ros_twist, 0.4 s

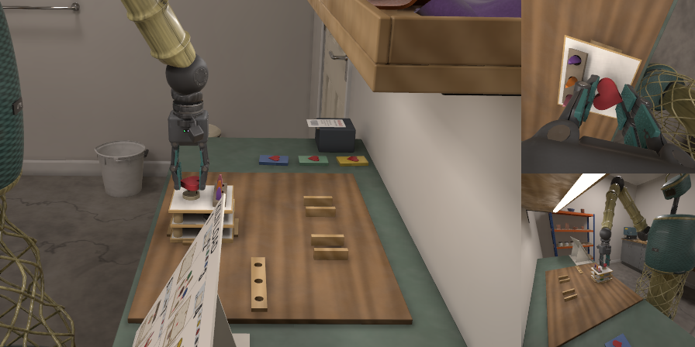R 607 -165 136, 0 0 -100, -100 2 0, 40. Base. Camera 703 -1417 660, 4 92 -38, 100 -4 2

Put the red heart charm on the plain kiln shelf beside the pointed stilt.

twist: {linear: {x: 0.002, y: 0.003, z: -0.018}, angular: {x: 0.00, y: 0.00, z: -0.02}}
gripper: {position: 0.035}
cmd_vel: {linear: {x: 0.000, y: 0.000}, angular: {z: 0.000}}
